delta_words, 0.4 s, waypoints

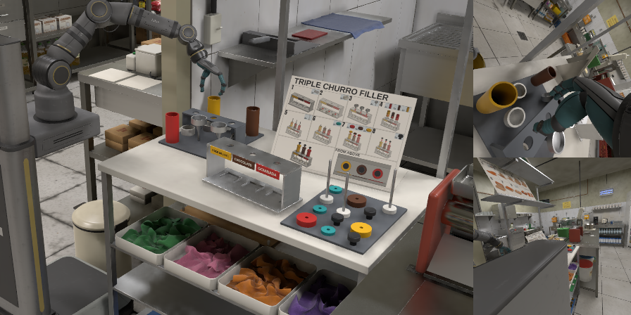R -64 733 2206, -6 99 -13, 94 1 -35, 60, tips 13 3 105, 18 75 105, 3 76 105. Base. Camera 890, 1 41 91, 100 -3 0

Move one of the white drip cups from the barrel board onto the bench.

R left 2 down 111 near 2 tipnear 2 cw 1 tipright 1 open 1t500500500i500501501m500500500 B500500500
